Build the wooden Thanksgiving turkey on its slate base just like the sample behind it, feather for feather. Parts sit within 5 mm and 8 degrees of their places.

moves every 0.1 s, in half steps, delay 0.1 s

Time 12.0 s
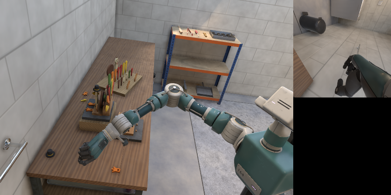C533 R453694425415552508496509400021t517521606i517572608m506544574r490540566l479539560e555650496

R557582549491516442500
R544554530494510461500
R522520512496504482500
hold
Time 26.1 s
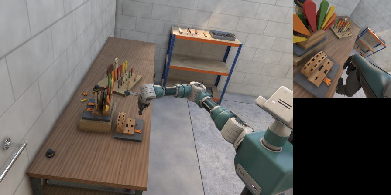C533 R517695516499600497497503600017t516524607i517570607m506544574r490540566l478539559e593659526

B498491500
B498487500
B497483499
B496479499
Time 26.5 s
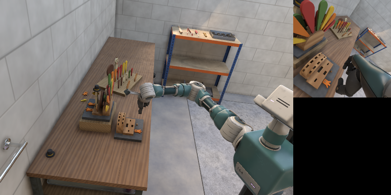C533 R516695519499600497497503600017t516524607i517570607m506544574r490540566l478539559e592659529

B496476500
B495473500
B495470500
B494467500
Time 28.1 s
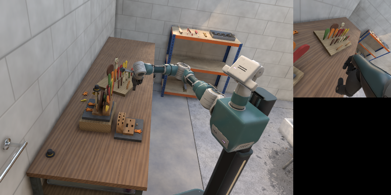C533 R504695583499600497498503600017t516524607i517570607m506544574r490540566l478539559e581659592

B491444500
B490445500
B490445499
B490446499
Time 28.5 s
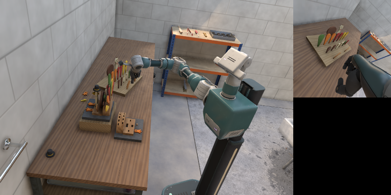C533 R500695605499600497498503600017t516524607i517570607m506544574r490540566l478539559e576659614

B491446499
B491447500
B491448500
B491450500
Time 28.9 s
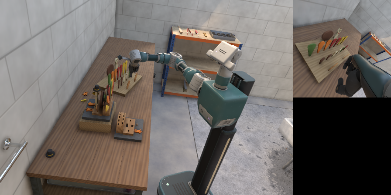C533 R496695627499600497498503600017t516524607i517570607m506544574r490540566l478539559e573659636

B491452499
B491454499
B492457499
B493459500
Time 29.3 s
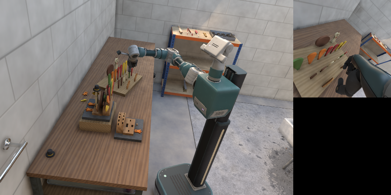C533 R493695647499600497498503600017t516524607i517570607m506544574r490540566l478539559e569659656

B494462500
B494464500
B494468500
B495471500
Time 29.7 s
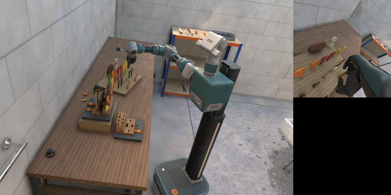C533 R490695662499600497498503600017t516524607i517570607m506544574r490540566l478539559e566659671

B495474500
B496477499
B497481500
B498485500
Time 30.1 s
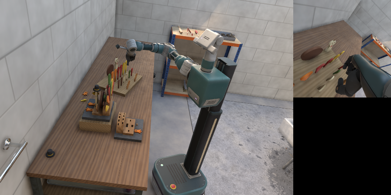C533 R488695673499600497498503600017t516524607i517570607m506544574r490540566l478539559e564659682

B498489500
B498492500
hold
hold
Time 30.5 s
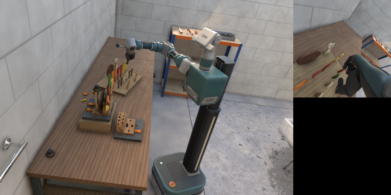C533 R487695678499600497498503600017t516524607i517570607m506544574r490540566l478539559e563659687

hold
R491482494498494499500t500498500i500502500
R478466488496484499500t500497500i500503500
R450462472492466500500
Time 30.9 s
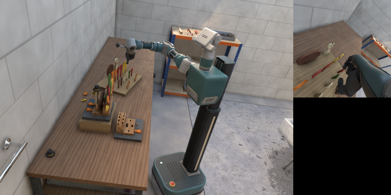C533 R487694678499600497497503600018t516524607i517570607m506544574r490540566l478539559e563659687

R425474457490448499500
R407494444490438499500
R405514437489434501500
R408532434493434504500
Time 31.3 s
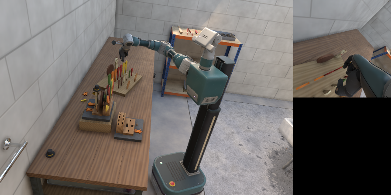C533 R473689670502600491467510594021t516522607i517572607m506544574r490540566l478539559e555656684

R410540434494436507500
R412546433498440508500
R415548431499442510500e456498470
R416548428501444511500e455500467
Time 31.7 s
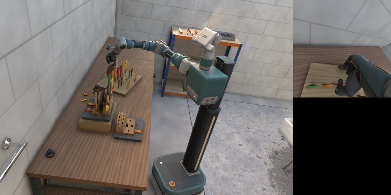C533 R454697657504599488430512570021t516522607i517573607m506544574r490540566l478539559e547655679

R416542426503446513500e452504462
R418542422505448512500e445504452
R420538420505452512500
R421532417508458510500
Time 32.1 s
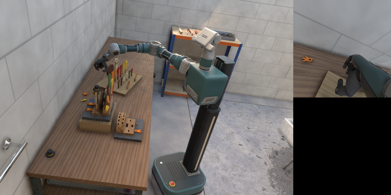C533 R437706643502600491408505540021t516522607i517573607m506544574r490540566l478539559e536656671

R428536414509466506500
R441556420508474502500
R457578430506484500500
R476586452504492499500
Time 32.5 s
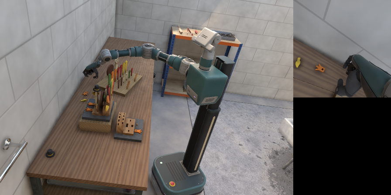C533 R422714627500600496401500516021t516522607i517573607m506544574r490540566l478539559e524658656

R487578470502496501500
R497558487500498500500
R502538492e489516480
R503518497
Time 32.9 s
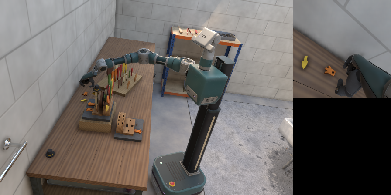C533 R417729620501600498401501511021t516522607i517573607m506544574r490540566l478539559e519665647

hold
hold
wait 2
R502486494
R500476492500498500500
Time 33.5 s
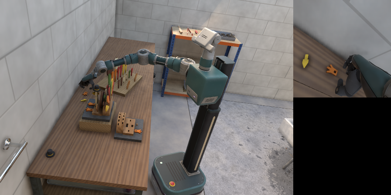C533 R417732620501600498401501511021t516522607i517573607m506544574r490540566l478539559e518665647

R496482482500496500500
R494500478500496500500
R495514480
R500516492
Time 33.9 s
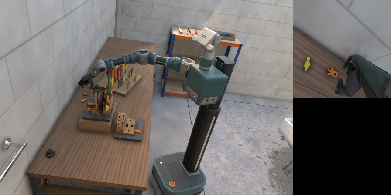C533 R416730617501600497400501510021t516522607i517573607m506544574r490540566l478539559e517665645

hold
hold
R504498499
hold
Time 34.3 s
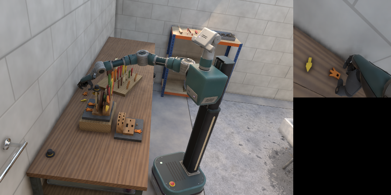C533 R416732616501600497400501509021t516522607i517573607m506544574r490540566l478539559e517666643

hold
R505518497502498501500
R505538497
R504544499
R502532501t500502500i500498500
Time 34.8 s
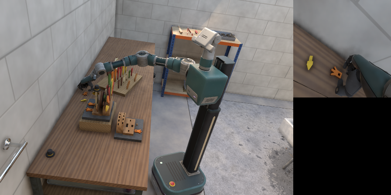C533 R416736616501600498400501508021t516522607i517573607m506544574r490540566l478539559e517668643

R502520499t500502499
R503510497t500502500
R505506497t500502499i500499500
R507506498500500500500t501504499i501496499m500500497r500501498l501501498
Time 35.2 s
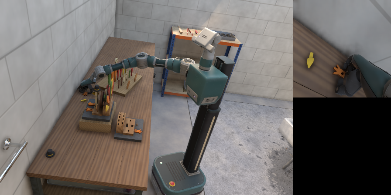C533 R415740616501600498400501509019t516523606i517571607m506544574r490540566l478539559e516670641

Rt501507498i501493498r500500497
Rm500500497r500500497l501500497
Rt501506499i501495499m500500497r500500497l500500497
R502502499t501504500m500500497r500500497
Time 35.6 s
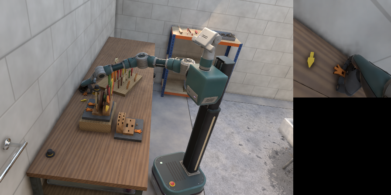C533 R416741616500600498400501509010t517529604i518565605m506544571r490540563l479539557e516671641

Rt500504500i500497500m500500497r500500497l500500498
Rt500504500i500496500m500500497r500500497l501501498
Rt500505499i500495500m500500497l501501498
Rt501506499m500500497r500501498l500501498
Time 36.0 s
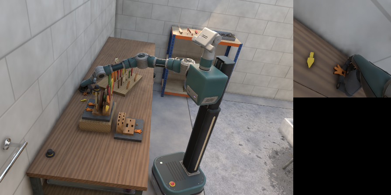C533 R416741616500600498400501509007t517531605i518563605m506544567r490540559l479540554e516671641

R504490499t502510496i502491497m500500497
R505466497500498500500t502513494i502488495m500501498l500501499
R507434496500496500500i502487494r499501499l500501499e505466518
R513404491501492502500t501515493i502486493m500501499e509452527
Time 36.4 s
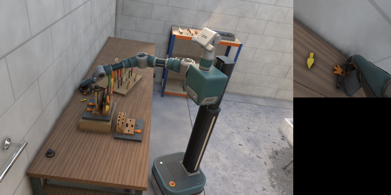C533 R415739616501600498400501508007t518532605i518563607m506544564r491541558l479541552e517670642

R523390485501486502500r499501499
R530388479501482502500i503486493r500501499l500500499
R538392475502482501500
R543394470504480501500
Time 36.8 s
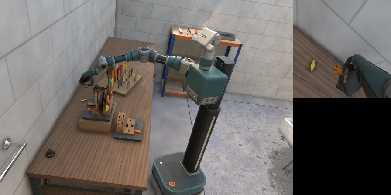C533 R419719614499600499400499500007t518532606i518563607m506545563r490542556l478542551e519660649

R549398465503478503500
R554402463501476502500e521464529
R558406460501474502500
R562410455501472502500
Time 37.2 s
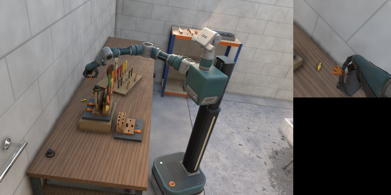C533 R428699608497600501401497485007t517532606i519563607m506545563r490542556l478542551e524653656

R567416452503472503500
R571420451503470503500
R576426448501470502500
R579434445501468502500
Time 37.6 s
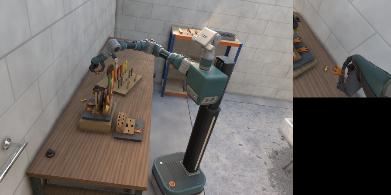C533 R441682599494600502406495466007t517532606i519563607m506545563r490542556l478542551e528648661

R582442441501468504500e513484512
R585452438501466504500e512484509
R589460437501468504500
R592470434501468502500
